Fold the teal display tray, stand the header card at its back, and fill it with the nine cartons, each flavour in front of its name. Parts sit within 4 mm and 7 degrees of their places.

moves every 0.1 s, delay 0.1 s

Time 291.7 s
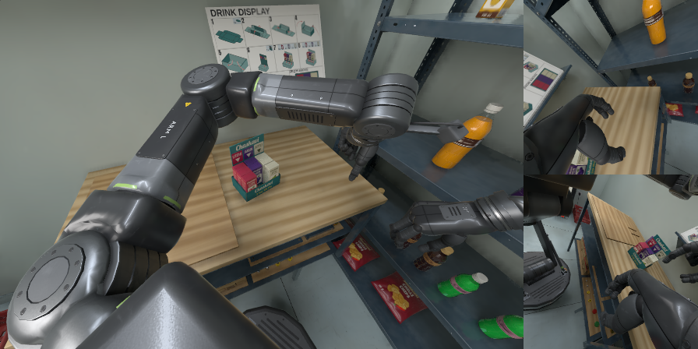C544 R584596296501600500406500533031t515524624i524570626m507570626r490540566l478539560e626571220 L559574338501600500459500409063t515492624i523415625m506414625r490459565l478461559e475530343 E535543

hold
L498495498
L496488497
L494485492
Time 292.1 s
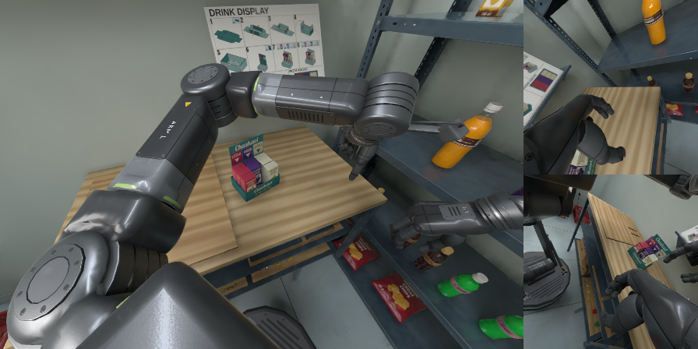C544 R584596296500600500406500533031t515524624i524570626m507570626r490540566l478539560e625571220 L559573338500600500459500409063t515492624i523415625m506414625r490459565l478461559e474530343 E535543

L489493484500499500500
L486502478
L486507478500499500500
L488507482
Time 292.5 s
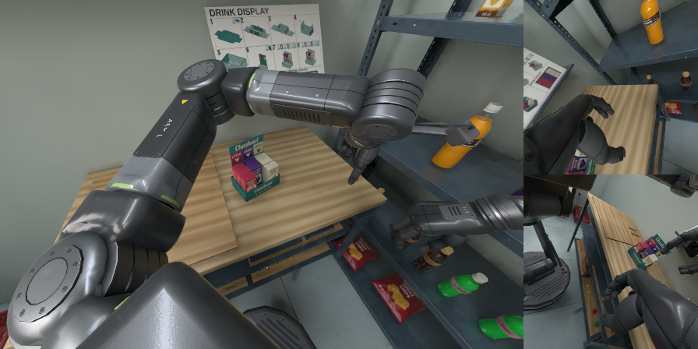C544 R584596296500600500406500533031t515524624i524570626m507570626r490540566l478539560e625571220 L555571331500600500459501409063t515492624i523415625m506414625r490459565l478461559e473528343 E535543

L491506487
L494503492
L497501497500499501500
hold
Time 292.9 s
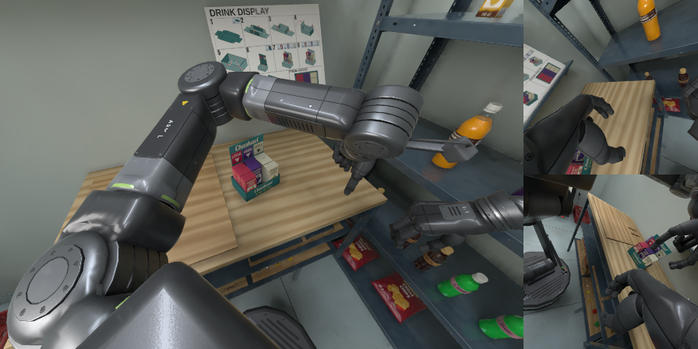C544 R584596296500600500406500533031t515524624i524570626m507570626r490540566l478539560e625571220 L552574326500600500460501408063t515492624i523415625m506414625r490459565l478461559e473529343 E535543

hold
hold
hold
B506496501
B518488502
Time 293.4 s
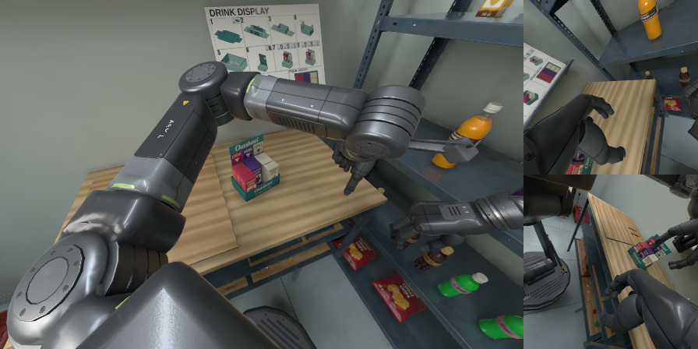C544 R584596296500600500406500533031t515524624i524570626m507570626r490540566l478539560e625571220 L552574327500600500461500408063t515492624i523415625m506414625r490459565l478461559e474529343 E535543

B528481504
B531480504
B525484503
B512492501
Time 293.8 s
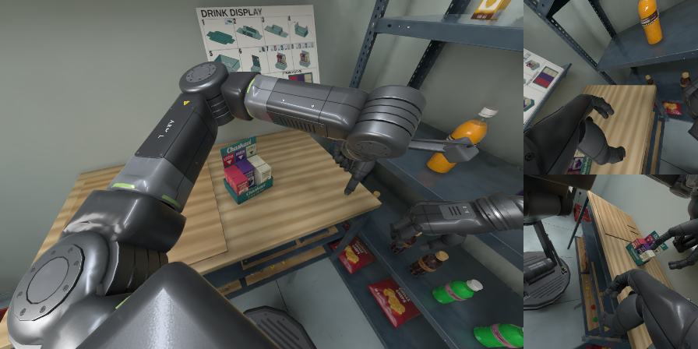C544 R585596296500600500406500533031t515524624i524570626m507570626r490540566l478539560e625571220 L553574327500600500460500408063t515492624i523415625m506414625r490459565l478461559e474529343 E535543

L491496496500500499500
hold
L494497498
hold
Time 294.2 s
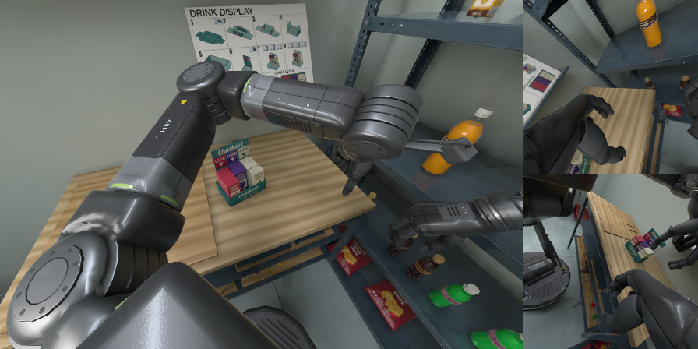C544 R583596295500600500406500533031t515524624i524570626m507570626r490540566l478539560e624570219 L551573326500600500460500408063t515492624i523415625m506414625r490459565l478461559e471529342 E534543

hold
hold
hold
hold
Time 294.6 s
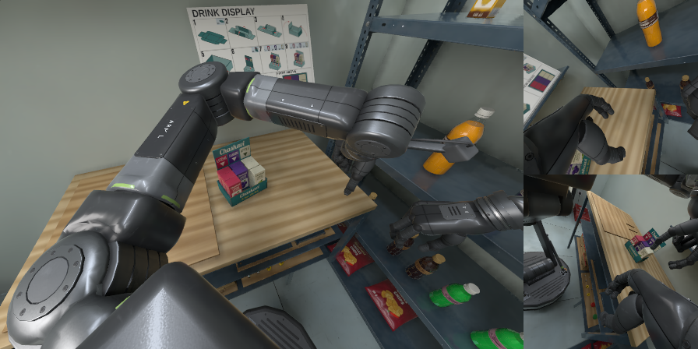C544 R584596296500600500406500533031t515524624i524570626m507570626r490540566l478539560e624571220 L552574326499600500460500408063t515492624i523415625m506414625r490459565l478461559e473529343 E535543

hold
hold
L490493505500498500500t500503500i500496500m500496500
L478487510500496500500
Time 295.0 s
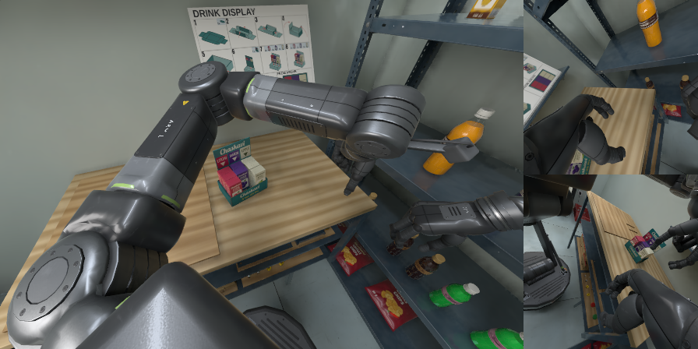C544 R584596296500600500406500533031t515524624i524570626m507570626r490540566l478539560e625571220 L552573326500600500460500408063t515492624i523415625m506414625r490459565l478461559e474529343 E535543

L462487515500495500500t500503500
L451492520500495500500
L445496523500494500500e442504504
L444498524500494500500
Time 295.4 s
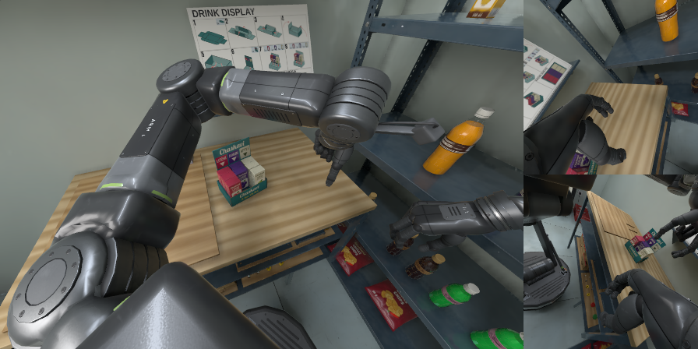C544 R584596296500600500406500533031t515524624i524570626m507570626r490540566l478539560e625571220 L539569332500600500466500406070t515495624i523411625m506411625r490459565l478461559e460529345 E535543

L445500523500494500500
L447500522500494501500
L446501523500494501500
L446501523500494501500
